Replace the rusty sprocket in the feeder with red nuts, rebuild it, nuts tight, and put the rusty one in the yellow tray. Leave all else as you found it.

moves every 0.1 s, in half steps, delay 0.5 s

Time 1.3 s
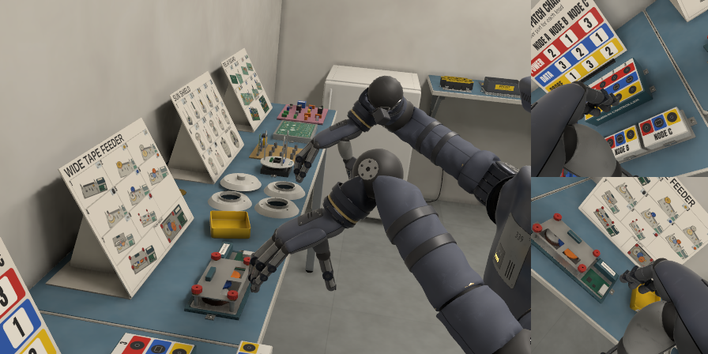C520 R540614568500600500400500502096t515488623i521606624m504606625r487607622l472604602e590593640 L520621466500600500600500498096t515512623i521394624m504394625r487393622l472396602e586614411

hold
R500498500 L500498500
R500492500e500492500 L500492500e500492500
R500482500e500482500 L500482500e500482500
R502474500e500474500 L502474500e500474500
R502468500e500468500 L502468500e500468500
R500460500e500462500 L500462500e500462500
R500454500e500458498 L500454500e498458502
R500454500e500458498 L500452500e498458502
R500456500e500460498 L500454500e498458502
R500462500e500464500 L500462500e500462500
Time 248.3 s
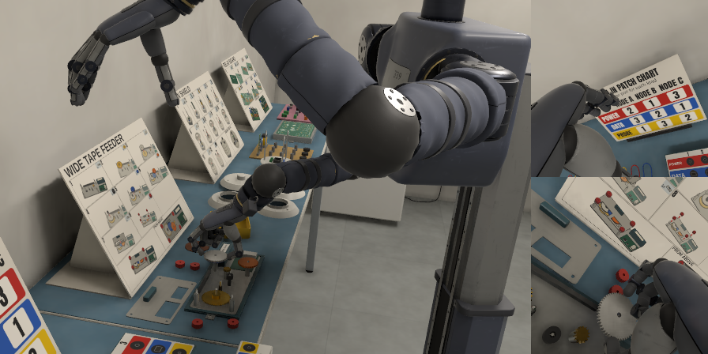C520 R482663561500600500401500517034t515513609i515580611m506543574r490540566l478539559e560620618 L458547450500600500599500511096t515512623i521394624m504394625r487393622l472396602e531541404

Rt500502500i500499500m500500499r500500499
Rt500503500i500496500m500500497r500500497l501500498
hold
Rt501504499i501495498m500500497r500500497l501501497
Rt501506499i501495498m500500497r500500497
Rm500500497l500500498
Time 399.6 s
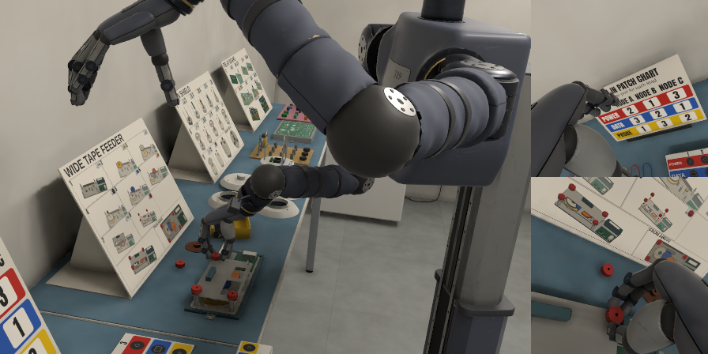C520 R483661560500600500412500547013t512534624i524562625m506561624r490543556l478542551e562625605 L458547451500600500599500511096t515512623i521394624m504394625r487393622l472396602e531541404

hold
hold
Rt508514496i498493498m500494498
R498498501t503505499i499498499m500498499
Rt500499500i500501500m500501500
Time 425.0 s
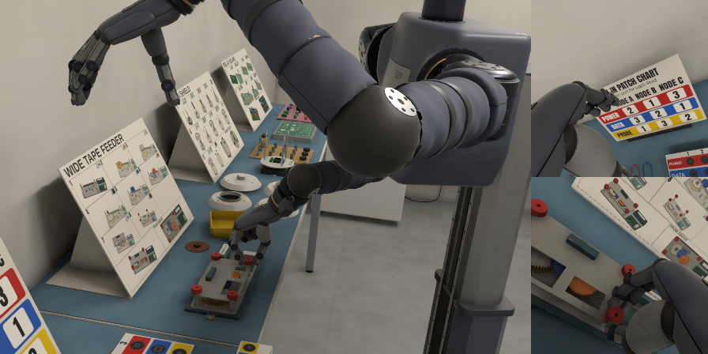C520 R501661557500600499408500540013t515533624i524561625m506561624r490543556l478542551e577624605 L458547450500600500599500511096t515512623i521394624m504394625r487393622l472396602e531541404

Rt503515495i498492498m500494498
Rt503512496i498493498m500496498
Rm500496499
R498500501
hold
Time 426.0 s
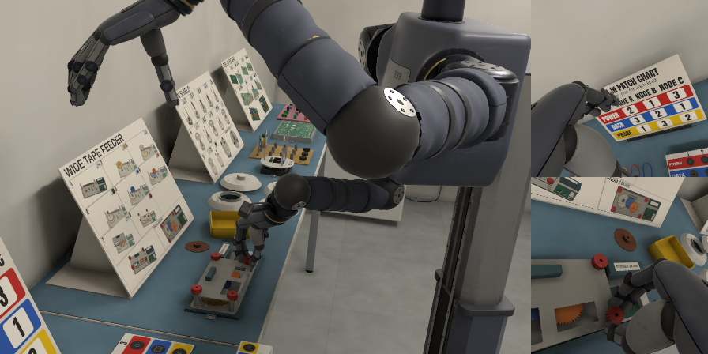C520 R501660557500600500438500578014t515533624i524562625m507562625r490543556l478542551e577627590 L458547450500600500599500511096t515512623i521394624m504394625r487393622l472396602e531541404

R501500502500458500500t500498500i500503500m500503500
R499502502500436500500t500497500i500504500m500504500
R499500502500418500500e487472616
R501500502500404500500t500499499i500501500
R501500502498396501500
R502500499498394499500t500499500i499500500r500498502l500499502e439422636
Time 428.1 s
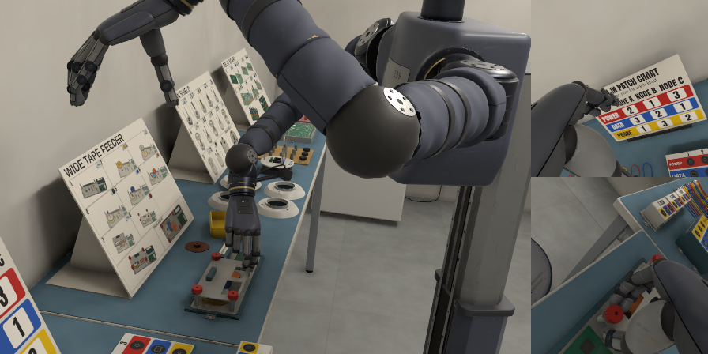C520 R501661558499600500542500409025t515526625i524565625m507567625r490540563l478539557e526585643 L458547451500600500599500511096t515512623i521394624m504394625r487393622l472396602e531541404

R501500498502392499500e441494423
R499500498502392499500
R498500499502392499500e453486430
R498500499502418499500r500500501
R500498500502460501500
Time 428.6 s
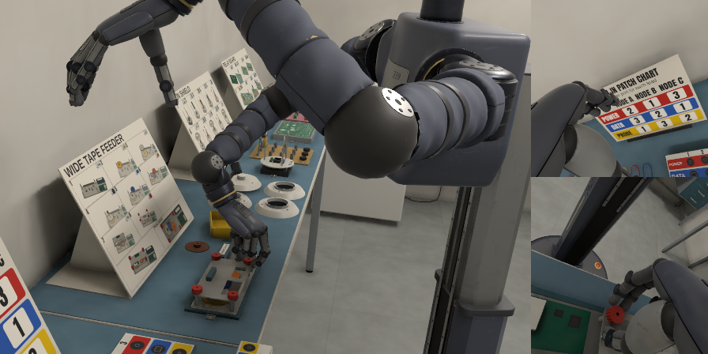C520 R501660557500600500597500477025t515526625i524567625m507567625r490540565l479539559e509588625 L457547450500600500599500511096t515512623i521394624m504394625r487393622l472396602e530541404

hold
R501500502
hold
Rt500505500i500496500m500496500
R499500498500502500500
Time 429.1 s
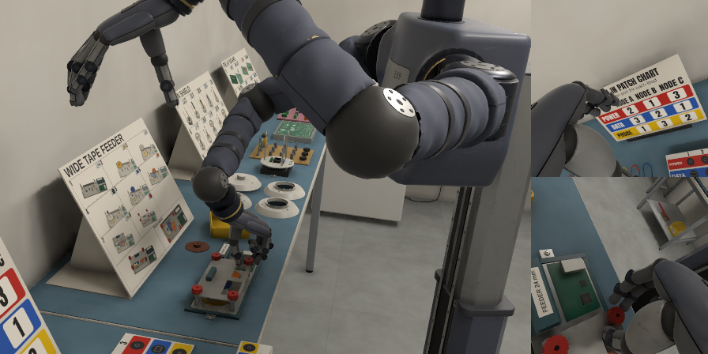C520 R501660557500600500585500553026t515527624i524568625m506567625r490540566l479539559e499585611 L457547450500600500599500511096t515512623i521394624m504394625r487393622l472396602e531541404

R501500498500508500500t500505500i500495500m500496500
R502500499500518500500t500501500i500498500m499500500
R501500502500538500500t500505498i499499499m500498499r500500499
R499500502498562501500t501510497i499497499m500496499r500500497l500500498
R499500502498582501500t501509497
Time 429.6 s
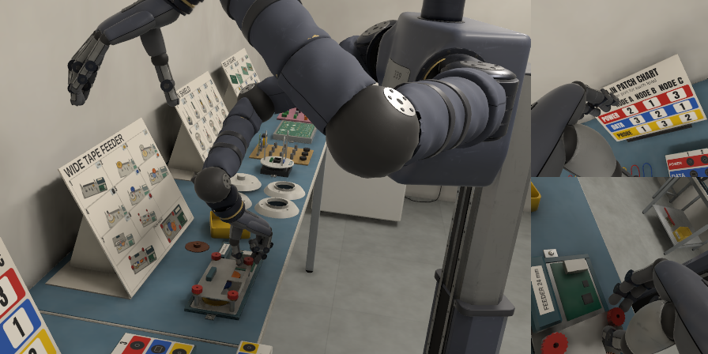C520 R501660557500600500585500552020t515530625i524565625m507564625r490540566l479539559e499586611 L457547450500600500599500511096t515512623i521394624m504394625r487393622l472396602e531541404

R501500502500598500500i499496499m500496499r500500497l501500497e539500564
R501500502500608500500t501509497i499495498m499495497r500500497
R501500502498608501500t502511496i499494498m499494497l501500498
R501500502498608501500t502514496i499494498m500493497r500500497l500500498
R500500500500610500500t502515495i499493498m500493497r500500497l500500498
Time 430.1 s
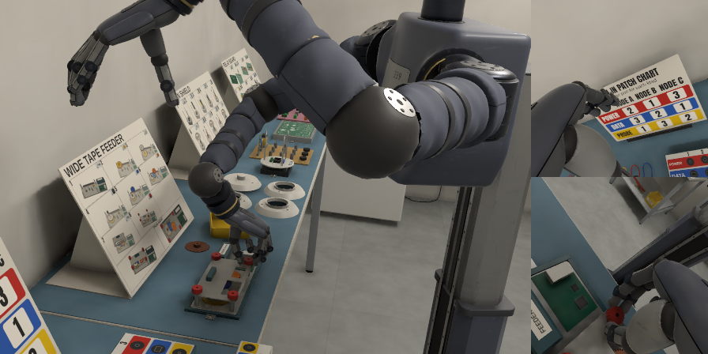C520 R501660557500600500600500509015t515533624i524563625m506563625r490540564l479539558e504587619 L457547450500600500599500511096t515512623i521394624m504394625r487393622l472396602e531541404

R500500500500606500500t502517495i499492498m500492497l500500498e562480565
R502500499499600502500t502517494r500501497l500501498
R502500499499594502500t502515495l500501498e570504540
R501500498498590501500t502516494e584530526
R499500498500586500500t501514495r499501499l500501499e587542513
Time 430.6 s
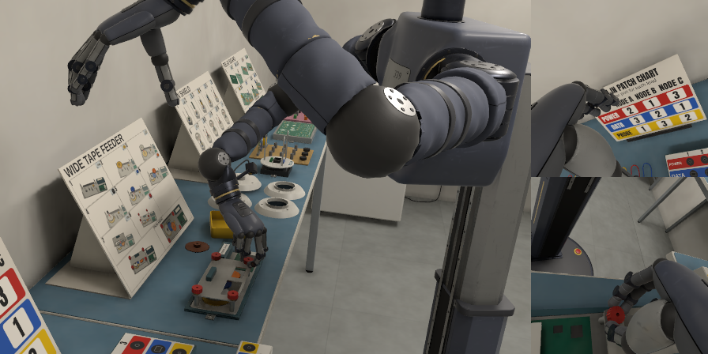C520 R501661557501600501558500419014t515534623i524562625m506563624r491540560l479539554e520586638 L458547451500600500599500511096t515512623i521394624m504394625r487393622l472396602e531541404

R499500498500584500500t502517494r499501499
R499500498500586500500l500501499
R499500498500590500500t502515495r500501499l500501499
R499500496501598502500t502517494
R498500499502608501500r500501499
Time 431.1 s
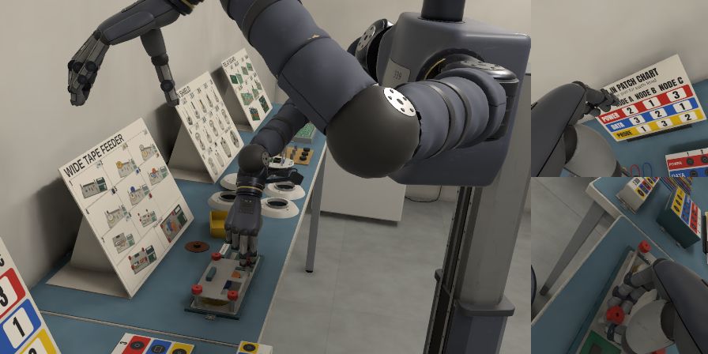C520 R501661557501600500467500406013t515534624i524562625m506562624r490541557l479541552e540589648 L458547451500600500599500511096t515512623i521394624m504394625r487393622l472396602e531541404

R498500499502612501500
R498500499502612499500
R498500501502610499500
R498502501502610499500e541556343
R498500501502610499500e508540352
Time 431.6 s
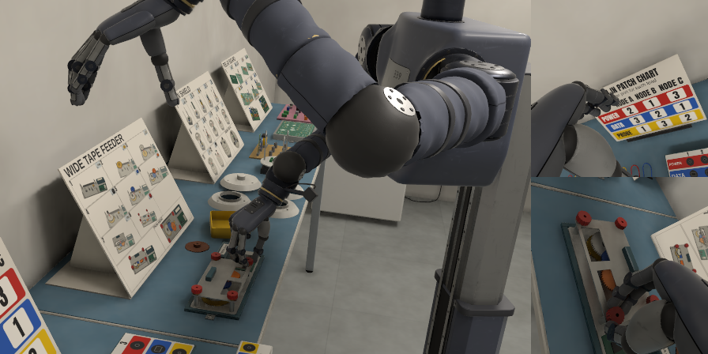C520 R501661557501600499409500460013t515534624i524562625m506562624r490542556l478542551e565608637 L458547451500600500599500511096t515512623i521394624m504394625r487393622l472396602e531541404

R498500499502598499500t501515495m500493497
R498500499502558499500t501517494m500492497
R500500500502518499500t501514496i499494498m500494498
Rt501511497i499496499m500495498
hold
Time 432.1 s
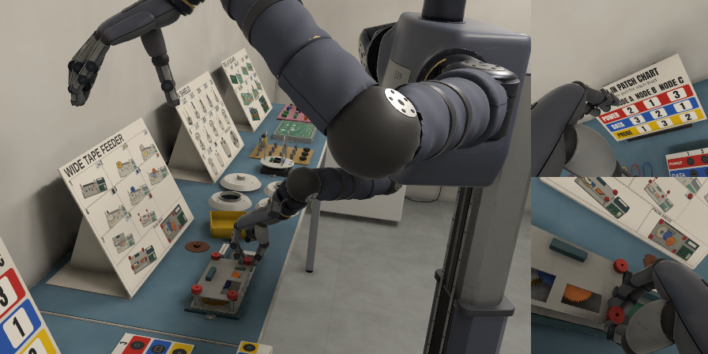C520 R501661557500600499420501559013t516534624i524562625m506562624r490543556l478542551e580625598 L458547450500600500599500511096t515512623i521394624m504394625r487393622l472396602e531541404

Rt501508498i499497499m500496499
Rt500503499i500499499m500499499
R500500500500492500500t500499500i500501500m500501500
R501500502500476500500t500498500i500502500m500502500e496496538
R501500502500456500500t500497500i500503500m500503500
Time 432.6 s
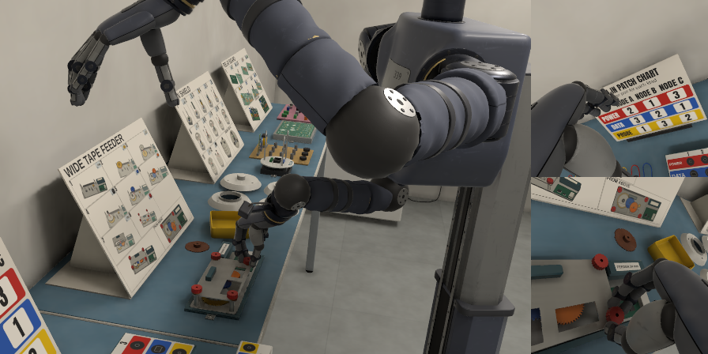C520 R501661557500600500437500578014t515533624i524562625m507562624r490543556l478542551e579627587 L458547451500600500599500511096t515512623i521394624m504394625r487393622l472396602e531541404

R499500502500434500500i500503500m500503500
R501500502500416500500t500498500i500502500m500502500
R500500500498404501500t500498500r500499502l500499501e472460637
R500500500498398501500l500499502
R500500500500398500500r500500503l500499503
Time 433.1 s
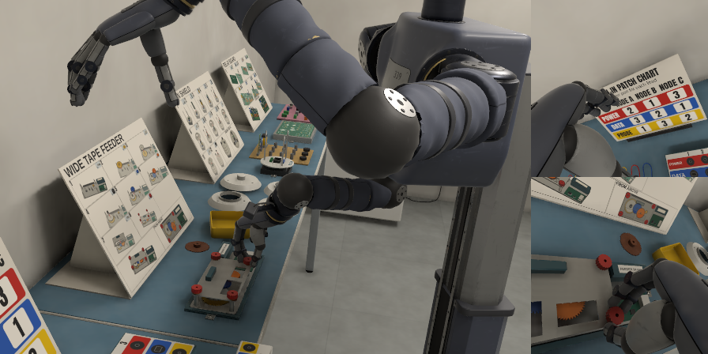C520 R501661557500600500424500566019t515530624i524564625m507564625r490543556l478542551e579626595 L458547450500600500599500511096t515512623i521394624m504394625r487393622l472396602e531541404

R500500500499398498500r500500502l501499502
R500500500498396499500e406406608
R500500500498398499500r500499501l501500501
R499500502498404499500i500501500r500499502l500500501
R499500502498410499500l500500502
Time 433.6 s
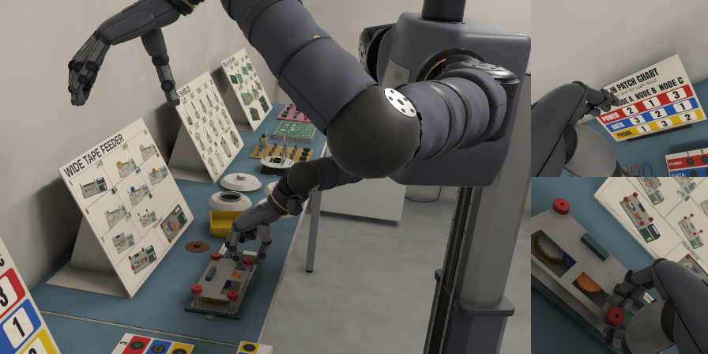C520 R501661557500600501402500483023t515528624i524566625m507566625r490542558l478541552e570614629 L458547451500600500599500511096t515512623i521394624m504394625r487393622l472396602e531541404

R502498499498414499500i501499500
R508498498499416498500i501497500
R512500497499416498500
R518500497501410496500i502495499
R520502498501404496500i503495499
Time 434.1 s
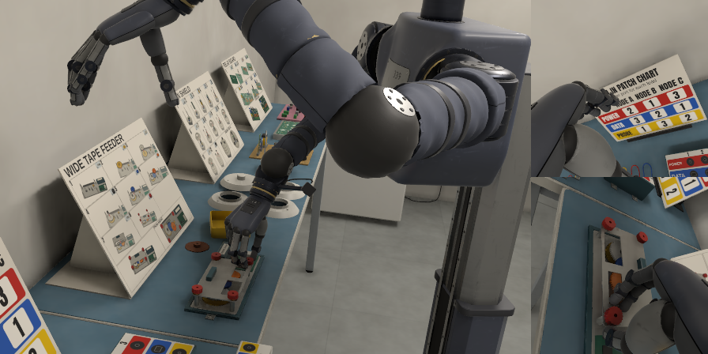C520 R500661558499600501455500411025t515528624i523569625m507566625r490541561l478540555e544591648 L457547451500600500599500511096t515512623i521394624m504394625r487393622l472396602e531541404

R504500499499400498500
R497500497499398498500t500499500i500501500r500500502l500500501
R495500497499396498500l501499503
R497498497502396499500i499502501m500501501
R499498496502396499500r500500502e437502424
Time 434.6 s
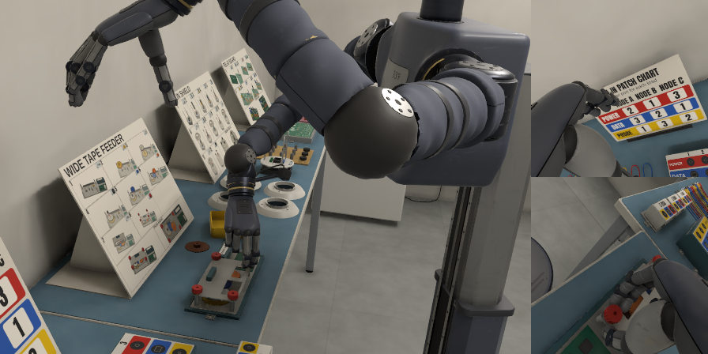C520 R501661558499600501534501406023t515528624i524566625m507566625r490541561l478540556e527586643 L458547450500600500599500511096t515512623i521394624m504394625r487393622l472396602e531541404

R501500498502396499500r500500502l500500501e437492424
R499500498502396499500
R498500499502406499500r500500502l500500501e457490437
R499500498502444499500
hold
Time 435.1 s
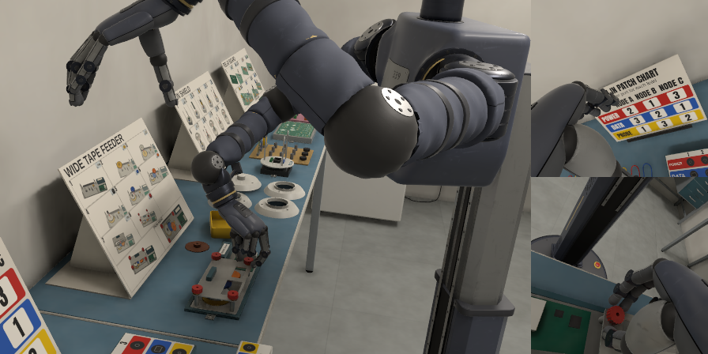C520 R501661557500600499599500485025t515527624i523567626m507567625r490541564l479539558e510589626 L457547450500600500599500511096t515512623i521394624m504394625r487393622l472396602e530541404

hold
Rt500499501
hold
Rt500504501i500494500m500494500
Rt500506500
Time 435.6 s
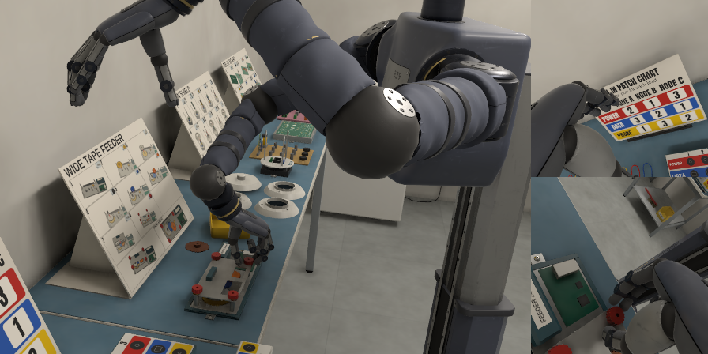C520 R501661557500600500592500538025t515527624i523567626m507567626r490541566l479539559e502587613 L457547450500600500599500511096t515512623i521394624m504394625r487393622l472396602e531541404

R500500500500504500500i500494500m500494500
R500502500500514500500t500505498i500498499m500498499
R498502501500528500500t501509497i499496498m499497498r500500498l500500498
R498500501500552500500t501512496i499494498m499495497r500500497
R500500500498576501500t502514496i499493498m499493497l501500497
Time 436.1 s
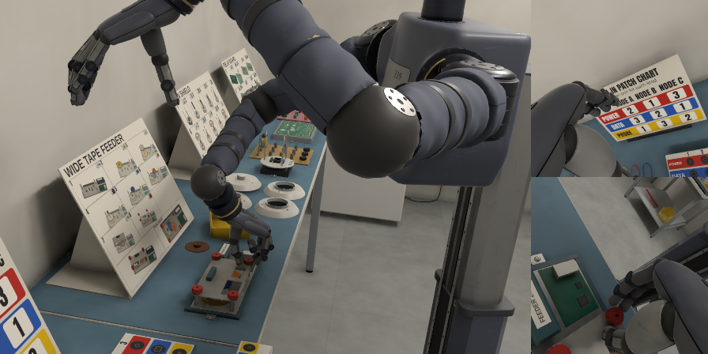C520 R501660557500600500593500538020t515529625i524563626m507564626r490541566l479539559e502587613 L458547450500600500599500511096t515512623i521394624m504394625r487393622l472396602e531541404

R500500500498594501500t502511497r500500497e541500565
R501500502500604500500t502512496i499492497m500493497r500500497l501501497
R502500501500608500500t502514496m500492497
R501500502500608500500t502516495i498491497r500500497l500500498
R501500502500608500500t503518494i498491497m500491496l500500498
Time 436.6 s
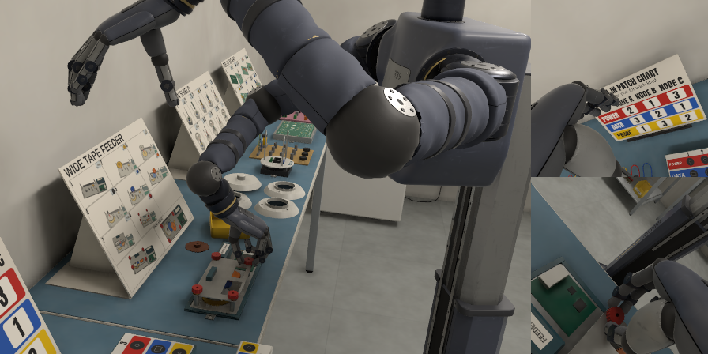C520 R501661557500600500600500499014t515533624i524562625m506563625r490541563l479539557e506588620 L457547450500600500599500511096t515512623i521394624m504394625r487393622l472396602e531541404

R500500500499606502500t503519493i498490497m500490496r500501497l500500498e564478563
R500500500499600502500t503518494l500501498e562486551
R502500499498594501500t502518494r499501498e576512534
R501500498500588500500t502517494m499491496r499501498l500501499e589536520
R500500500500586500500t504516495i498493498m499492497l500501499e587544505
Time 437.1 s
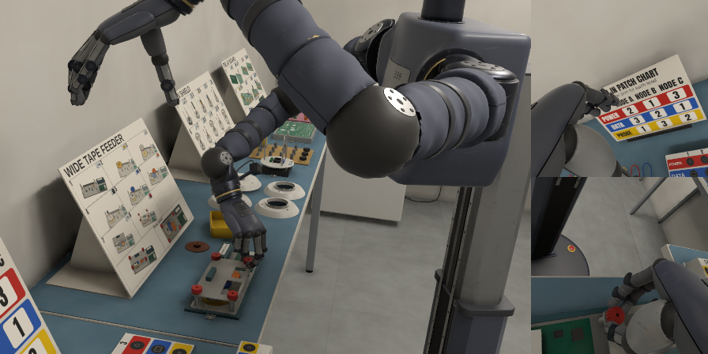C520 R501661557501600501552500415013t515533624i524561625m506562625r491540559l479540554e522587640 L458547451500600500599500511096t515512623i521394624m504394625r487393622l472396602e531541404

R500500500500586500500t504515495r500501499
R499500498500592500500r500501499
R499500498502602501500t504513496i498493498m500493497
R498500499502608501500i499494498e615596413
R498500501501610502500t506513496
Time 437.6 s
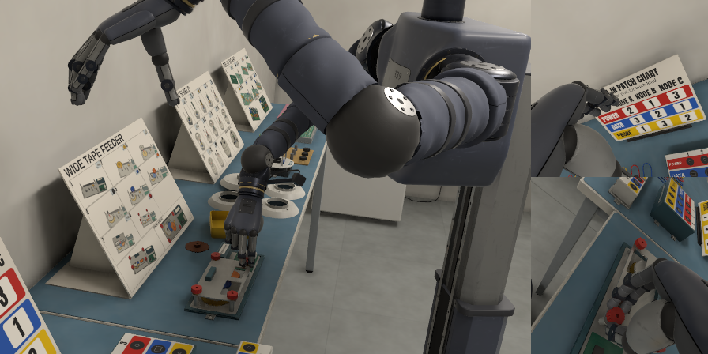C520 R501661557501600500460500409013t514533624i524560625m506562625r490542556l478541551e543591648 L458547451500600500599500511096t515512623i521394624m504394625r487393622l472396602e531541404

R498500501502612501500t507512497i499495498
R498500501502604499500m500494498e566570359
R500500500502564499500t508512497i498495498
R500500500502522499500
R501500502502504499500
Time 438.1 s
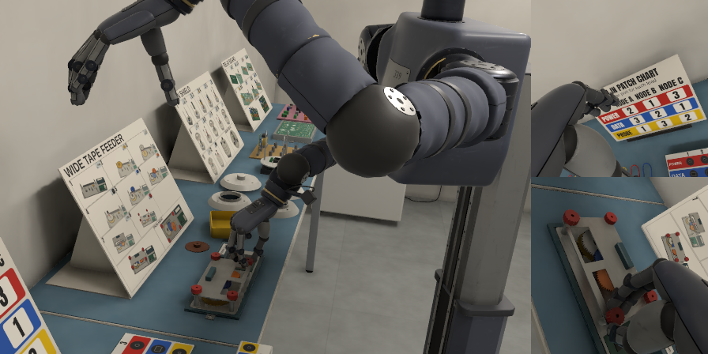C520 R501661557500600499404500472013t512533624i524560625m506562625r490543556l478542551e571612631 L458547451500600500599500511096t515512623i521394624m504394625r487393622l472396602e531541404

hold
hold
R498500501502524499500
R498500501500546500500t508511496m499493497
R500500500500534500500
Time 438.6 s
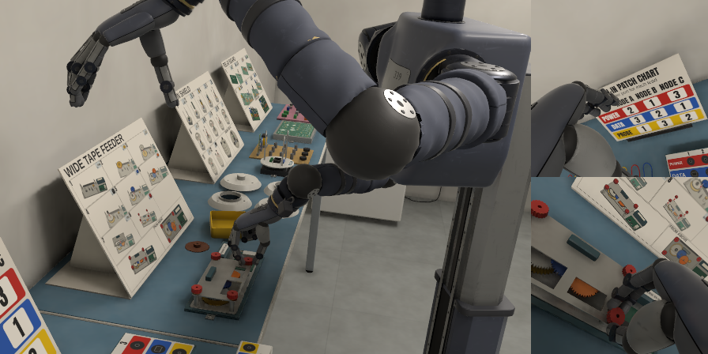C520 R501661557500600499402500521014t512533624i524560625m507563625r490543556l478542551e580621612 L457547450500600500599500511096t515512623i521394624m504394625r487393622l472396602e531541404

Rt509512497m499495498
R500500500500502500500t509514496i498493498m500494498
Rt510518494i498491497m500492497
Rt508514496i498493498m500494498
Rt503504499i499498499m500498499
